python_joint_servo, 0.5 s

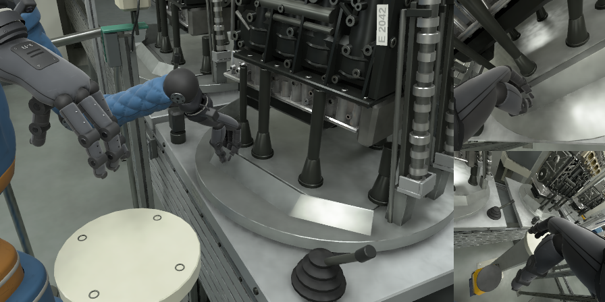R joints 107 18 -82 122 -117 103 -81, 466 -9 290, 0 0 -100, 100 0 0, 96, tips 17 -13 122, 29 106 123, 6 107 125, -18 107 121. L joints 15 19 6 112 -8 -98 61, 488 429 21, 4 -10 -99, -41 -91 8, 0, tips 12 -46 120, 24 -58 124, 6 -56 126, -14 -59 122. Torso joints 237. Camera 809 -369 556, -32 80 -51, 93 36 -1
right.servo_j([1.872, 0.318, -1.440, 2.129, -2.035, 1.791, -1.415])
right.gripper.move(0.096)
right.move_thumb(0.017, -0.013, 0.122)
right.move_index(0.029, 0.106, 0.123)
right.move_middle(0.006, 0.107, 0.125)
right.move_ring(-0.018, 0.107, 0.121)
left.servo_j([0.254, 0.332, 0.100, 1.960, -0.143, -1.708, 1.064])
left.gripper.move(0.000)
left.move_thumb(0.012, -0.046, 0.120)
left.move_index(0.024, -0.058, 0.124)
left.move_middle(0.006, -0.056, 0.126)
left.move_ring(-0.014, -0.059, 0.122)
torso.move(0.237)

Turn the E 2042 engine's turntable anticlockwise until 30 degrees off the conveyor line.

right.servo_j([1.872, 0.313, -1.441, 2.126, -2.036, 1.790, -1.415])
left.servo_j([0.355, 0.239, 0.006, 1.888, -0.294, -1.758, 1.193])
left.move_thumb(0.021, -0.072, 0.106)
left.move_index(0.023, -0.038, 0.116)
left.move_middle(0.006, -0.042, 0.119)
left.move_ring(-0.012, -0.050, 0.119)
